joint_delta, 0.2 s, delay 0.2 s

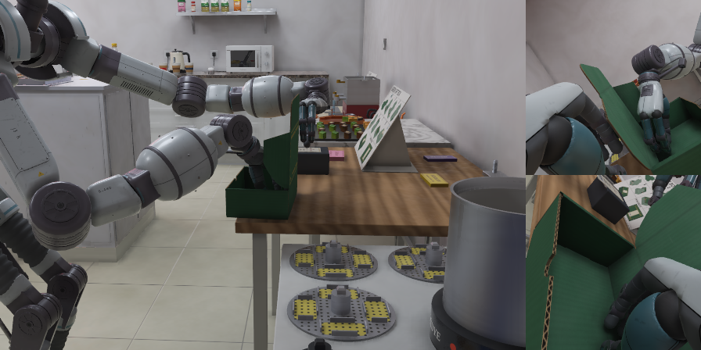R joints 62 27 -40 103 39 -65 -14, 764 -33 76, 27 -5 -96, 58 81 12, 15, tips 21 40 152, 30 76 155, 6 75 155. L joints 88 30 -43 52 122 -88 -84, 852 167 205, -5 -56 -82, 8 82 -57, 16, tips 21 -40 153, 30 -76 154, 6 -76 154. Torso joints 428. Base. Camera 798 -1400 492, -5 97 -25, 100 5 -1

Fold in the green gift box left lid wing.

R489499499485500524490488t501508499i500493498m500497499 L379616529765481742649501t500500500i500500500m500500500 B500500500
